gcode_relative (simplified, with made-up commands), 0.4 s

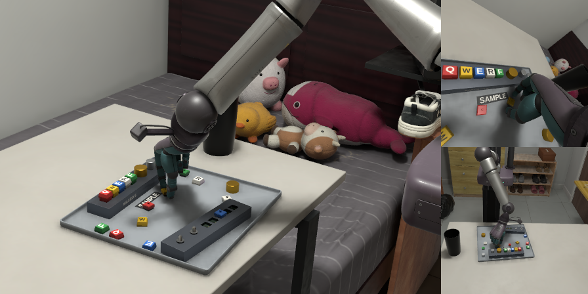R 650 75 23, 0 0 -100, 84 -54 0, 17, tips 15 25 125, 15 69 125, 7 44 74, -10 40 66, -21 39 59. Base. Camera -109 1058 675, 49 -77 -41, -83 -56 5

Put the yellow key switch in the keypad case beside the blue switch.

G91 G1 X0.5 Y-0.1 Z-0.8 A0.0 B0.0 C0.0 S9.9
M100 (thumb) 0.1 5.8 0.0
M100 (index) 0.1 -4.4 0.1
